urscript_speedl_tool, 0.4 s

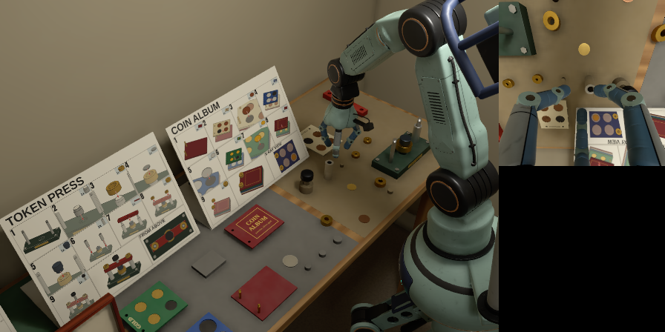R 246 1021 1288, 1 100 1, -96 1 -29, 41, tips 0 -29 147, 25 15 147, -25 14 146. Base. Camera 1132, 0 65 76, 100 0 0

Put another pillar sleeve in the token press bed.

speedl(in_tool([0.008, 0.038, 0.037, 0.00, 0.00, 0.00]), a=5)
rq_move(181)
set_thumb([0.000, 0.000, 0.000])
set_index([0.000, 0.000, 0.000])
set_middle([0.000, 0.000, 0.000])
set_base([0.000, 0.000, 0.000])
